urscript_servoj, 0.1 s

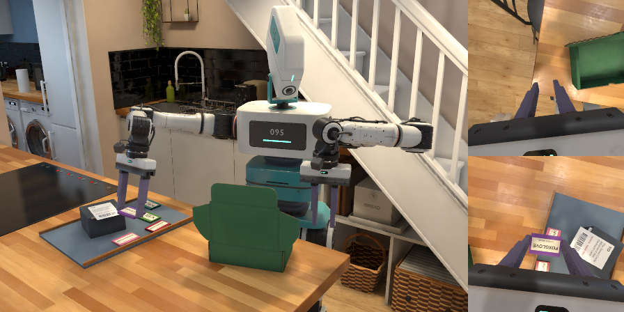R joints 109 59 -99 94 -92 87 -129, 540 -362 1049, 26 -9 -96, -28 -96 1, 75. L joints 105 44 -90 96 102 -99 54, 472 217 1061, 0 0 -100, 2 -100 0, 36. Torso joints 381. Base. Camera 1602 373 1608, -90 -33 -30, -34 94 -2
servoj([1.8999, 1.0212, -1.7255, 1.6389, -1.6107, 1.5227, -2.2505]) # right
rq_move(106) # right
servoj([1.8352, 0.7644, -1.5711, 1.6736, 1.7810, -1.7315, 0.9431]) # left
rq_move(183) # left
set_torso([0.381])
set_base([0.000, 0.000, 0.0000])

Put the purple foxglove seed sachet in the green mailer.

servoj([1.9195, 0.9897, -1.7261, 1.7868, -1.5765, 1.5275, -2.1219]) # right
rq_move(109) # right
servoj([1.8376, 0.7646, -1.5699, 1.6736, 1.7822, -1.7334, 0.9432]) # left
set_torso([0.380])
